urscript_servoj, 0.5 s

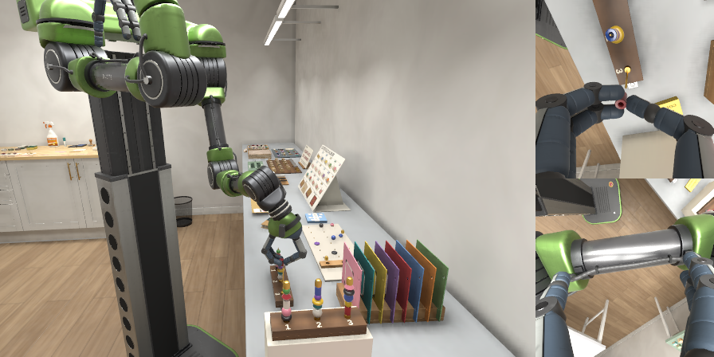R joints -2 78 129 -2 113 1, 267 -212 1560, 0 0 -100, 100 0 0, 126, tips 0 -75 146, 12 74 147, -12 74 147. L joints -28 15 91 -28 -80 -132, 559 21 980, -4 -2 -100, 93 37 -5, 0, tips 0 9 130, 12 -9 131, -12 -7 131. Torso joints 762. Base. Camera 983 -590 1437, -59 76 -27, 79 61 -1
servoj([-0.0370, 1.3582, 2.2540, -0.0271, 1.9748, 0.0173]) # right
rq_move(0) # right
set_thumb([0.000, -0.075, 0.146]) # right
set_index([0.012, 0.074, 0.147]) # right
set_middle([-0.012, 0.074, 0.147]) # right
servoj([-0.4817, 0.2636, 1.5809, -0.4815, -1.4023, -2.3015]) # left
rq_move(254) # left
set_thumb([0.000, 0.009, 0.130]) # left
set_index([0.012, -0.009, 0.131]) # left
set_middle([-0.012, -0.007, 0.131]) # left
set_torso([0.762])
set_base([0.000, 0.000, 0.0000])

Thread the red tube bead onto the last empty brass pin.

servoj([-0.4701, 0.2569, 1.5494, -0.4800, -1.3639, -2.2935]) # left
rq_move(255) # left
set_thumb([0.000, 0.007, 0.129]) # left
set_index([0.012, -0.007, 0.130]) # left
set_middle([-0.012, -0.006, 0.130]) # left
set_base([0.000, 0.000, -0.0001])
